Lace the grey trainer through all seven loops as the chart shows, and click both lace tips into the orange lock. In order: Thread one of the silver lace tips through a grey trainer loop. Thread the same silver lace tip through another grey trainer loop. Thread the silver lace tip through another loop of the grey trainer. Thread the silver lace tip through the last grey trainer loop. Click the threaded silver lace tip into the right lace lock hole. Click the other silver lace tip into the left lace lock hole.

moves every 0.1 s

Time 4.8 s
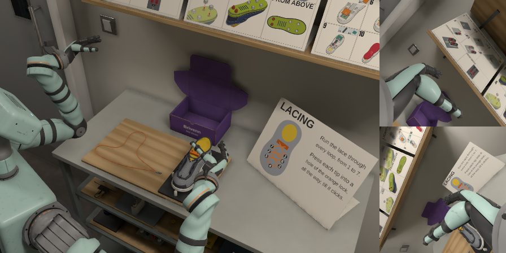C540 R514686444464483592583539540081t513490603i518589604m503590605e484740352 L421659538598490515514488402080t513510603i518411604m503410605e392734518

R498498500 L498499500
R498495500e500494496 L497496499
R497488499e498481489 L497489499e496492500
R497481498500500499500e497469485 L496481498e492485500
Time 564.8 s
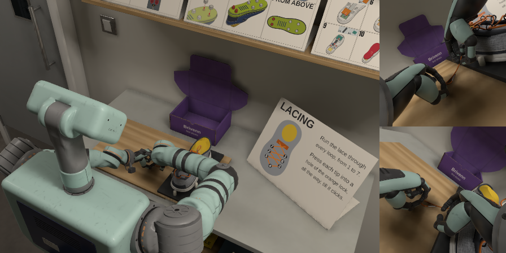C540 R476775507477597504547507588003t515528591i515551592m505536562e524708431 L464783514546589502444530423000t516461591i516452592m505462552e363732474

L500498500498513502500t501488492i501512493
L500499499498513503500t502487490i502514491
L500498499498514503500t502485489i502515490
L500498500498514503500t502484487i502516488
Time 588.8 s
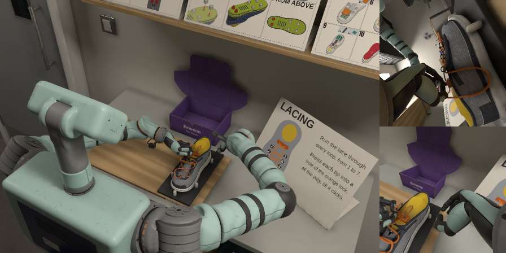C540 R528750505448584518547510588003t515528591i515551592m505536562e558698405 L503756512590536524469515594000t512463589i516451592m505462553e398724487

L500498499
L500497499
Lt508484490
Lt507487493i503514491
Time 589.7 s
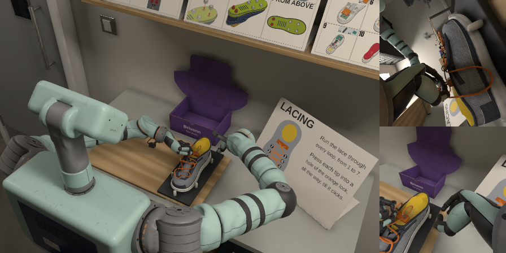C540 R528750505448584518547510588003t515528591i515551592m505536562e558698405 L503756512590536524469515594000t516464591i516452592m505462552e397723487

Lt503489493i501510493
Lt502491495i501509495
Lt501497498i501503498m500500499
Lt500501500i500499500m500500499
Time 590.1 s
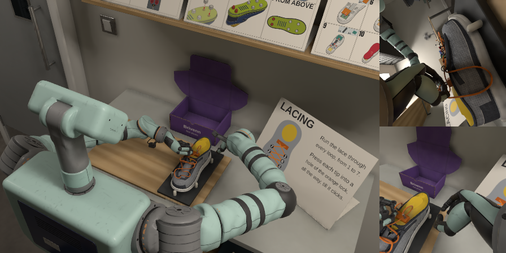C540 R528750505448584518547510588003t515528591i515551592m505536562e558698405 L503756512590536524469515594000t516464591i515452592m505462553e397723487

Lt500502500i500498500
Lt500502500i500497500
L499498499t500503500i500497500
Lt500505500i500497500m500500501
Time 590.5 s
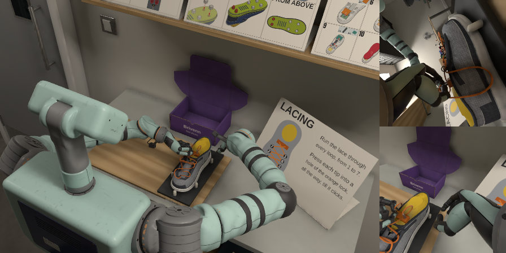C540 R528750505448584518547510588003t515528591i515551592m505536562e558698405 L503756512590536524469515594000t516466591i515450592m505462552e397724487

Lt500505500i500499500m500501505
Li500501500
Lt500503500m500500505
Lt499502500m500500505
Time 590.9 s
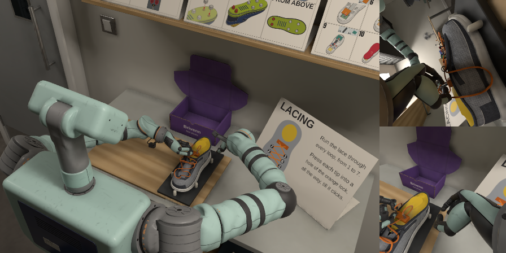C540 R528750505448584518547510588003t515528591i515551592m505536562e558698405 L503756512590536524469515594002t515471591i515449592m505463557e397724487

L497498498m500500505
L494498498
L492498497m500500502
L490497497
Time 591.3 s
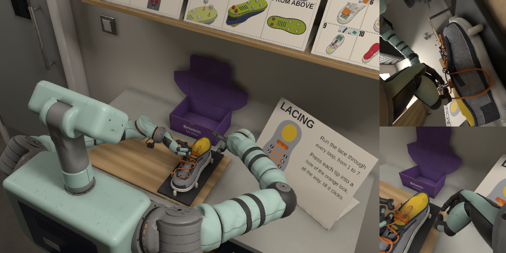C540 R528750505448584518547510588003t515528591i515551592m505536562e558698405 L501756511590537524469515594003t515472591i515449592m505463561e395724487

L489494497
L490491496
L491490496
L492491497
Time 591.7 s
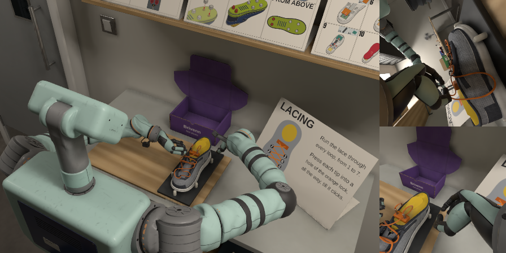C540 R528750505448584518547510588003t515528591i515551592m505536562e558698405 L497753510590537524469515594003t515472591i515449592m505463562e389723487

hold
hold
L499498499
hold
hold
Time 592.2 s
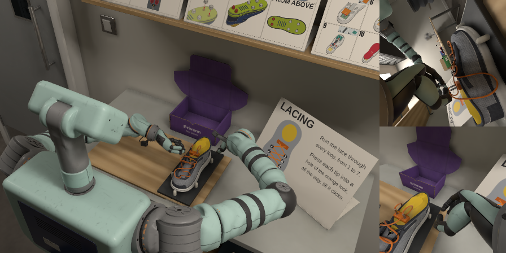C540 R528750505448584518547510588003t515528591i515551592m505536562e558698405 L495752510590537524469515594003t515472591i515449592m505463562e388723488

R500495498 L495495498493494500500
R500492498 L491492497486488500500
R500489498 L487489497482485500500
R500487498 L485488497479483501500
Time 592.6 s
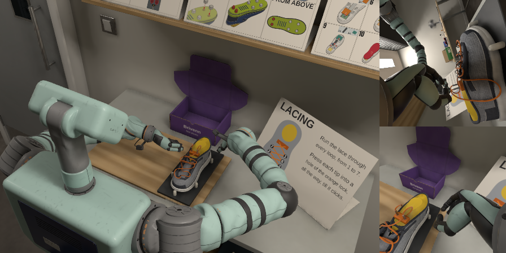C540 R529747505448584518547510588003t515528591i515551592m505536562e559697405 L492749510585542530455531584003t515472591i515449592m505463562e380725486

R500486498 L484487497477480501500
R501486498 L484486497476479500500
R502486498 L483486496475479500500
R502486498 L483486497474478500500
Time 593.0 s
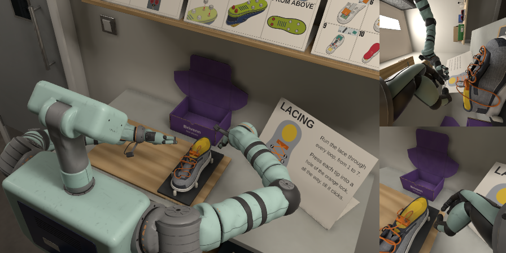C540 R529741504448584518547510588003t515528591i515551592m505536562e560694404 L484744509574556538433555549003t515472591i515449592m505463562e368721485

R501486498e502489500 L484487497475479500500
R501487498e501491502 L484488497476479501500t500503500i499497500
R502489498 L484489498475479501500t499508500i498492500
R501490498 L483491499475479501500t499510501i498491500
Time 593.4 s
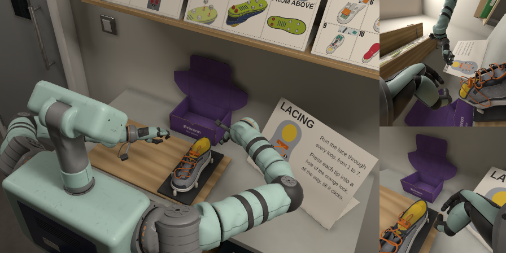C540 R530736504448584518547510588003t515528591i515551592m505536562e561690404 L477740508561571535424565500008t514475591i515446592m505463562e361708489

R500493498 L483491499475478501500i499493500
R500495498t500498500i500502500 L482491499474477501500t500503500
Rt499492500i499508499 L482492499473477501500t500501499
R500498499t499490501i499509499 L482493499474478501500e497486503
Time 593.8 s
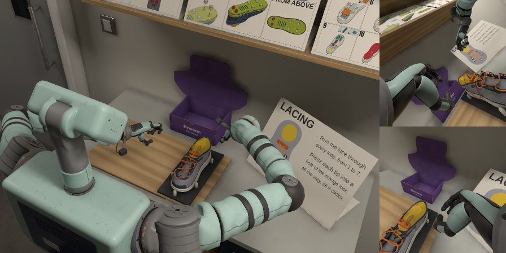C540 R530735504448584518547510588007t515525591i515554592m505537562e561689403 L468737507550584522432554450018t514482591i514439592m505463562e357701489

L484493499476480501500
Rt500496500 L486493499479482501500
Rt500499499 L488494499483485502500
L491495499487489501500
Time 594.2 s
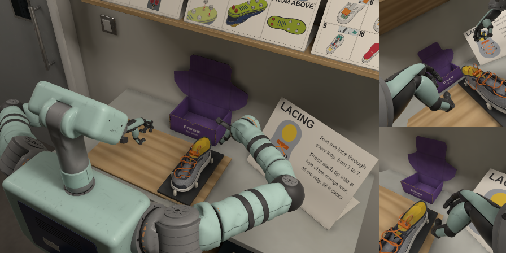C540 R530735504448584518547510588018t514518591i514560591m505537562e561689404 L462736506545589507450531419018t514482590i514439592m505463562e356696490

L495496499493494500500
L499498499498498501500
hold
L500499499500500500500
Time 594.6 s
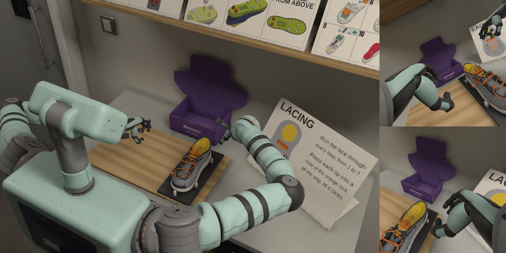C540 R530735504448584518547510588018t514518590i514560591m505537562e561689403 L461735506544590504455526414018t514482590i514439592m505463562e356695490

hold
hold
hold
hold
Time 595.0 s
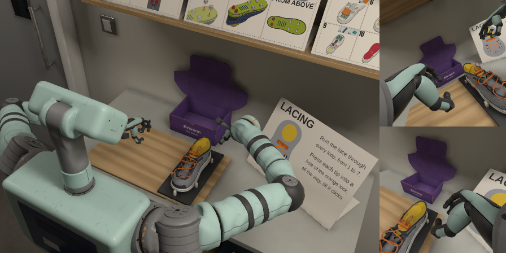C540 R530735504448584518547510588018t514518590i514560591m505537562e561689403 L460735506544590504455526414018t514482590i514439592m505463562e356695490

hold
hold
hold
hold
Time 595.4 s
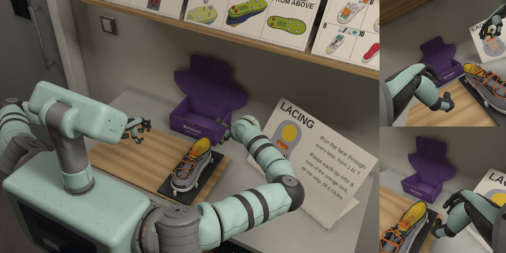C540 R530735504448584518547510588018t514518590i514560591m505537562e561689403 L460735506544590504455526414018t514482590i514439592m505463562e356695490

done
